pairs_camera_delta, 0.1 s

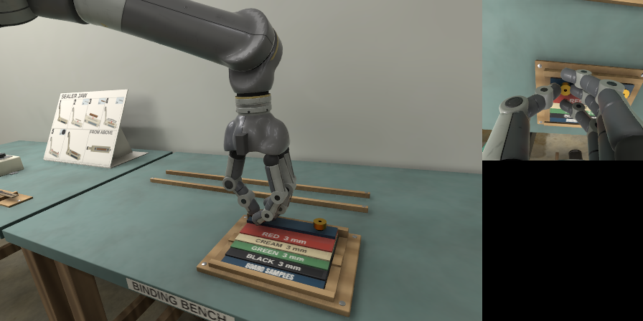R 36 86 515, 8 95 31, 91 6 -41, 14, tips 0 -15 174, 30 5 174, 0 23 180, -30 6 174. Base. Camera 302, -8 -95 -31

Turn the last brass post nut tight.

position x=+0 y=+1 z=+2 rotation rx=+2.1 ry=+24.1 rz=+8.0 grip=-14 thumb thumb_x=+0 thumb_y=+13 thumb_z=-5 index index_x=+0 index_y=-1 index_z=+0 middle middle_x=+0 middle_y=-24 middle_z=-9 ring ring_x=+0 ring_y=-1 ring_z=+0 | base forward=+0 left=+0 turn_left=+0.0
